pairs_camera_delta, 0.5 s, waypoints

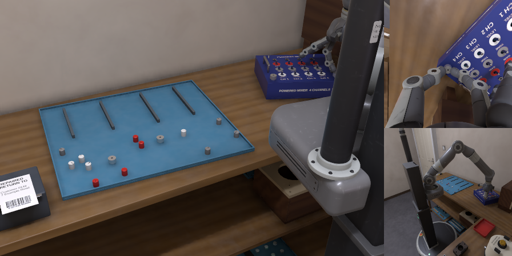R 490 -202 1492, -4 82 57, -70 -43 57, 9, tips 0 -17 176, 30 124 157, 0 15 178, -30 124 158. Base. Camera 1549, 0 -84 -55

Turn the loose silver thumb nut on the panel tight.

position x=+0 y=-7 z=-4 rotation rx=+0.1 ry=-33.4 rz=-21.9 grip=-2 thumb thumb_x=+0 thumb_y=+0 thumb_z=+0 index index_x=+0 index_y=+0 index_z=+0 middle middle_x=+0 middle_y=-1 middle_z=+0 ring ring_x=+0 ring_y=+1 ring_z=-1 | base forward=+0 left=+0 turn_left=+0.0
